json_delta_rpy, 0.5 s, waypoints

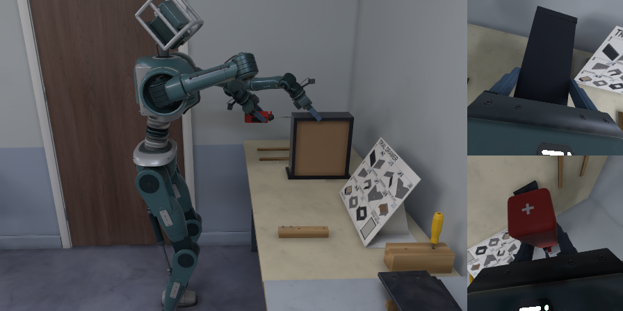R 443 88 305, 67 25 -70, 0 94 34, 42. L 690 103 304, 66 -1 -75, -1 -100 0, 95. Base. Camera 283 -1734 829, 1 93 -36, 100 -2 -1

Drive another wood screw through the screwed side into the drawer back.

{"right": {"position": {"x": 13.4, "y": -0.7, "z": 1.9}, "rotation": {"roll": 1.0, "pitch": -0.6, "yaw": -1.3}, "grip": 0.29}, "left": {"position": {"x": -5.4, "y": -2.7, "z": -0.6}, "rotation": {"roll": -0.3, "pitch": 0.6, "yaw": -0.3}, "grip": 0.77}, "base": {"forward": 0.0, "left": 0.3, "turn_left": 0.0}}
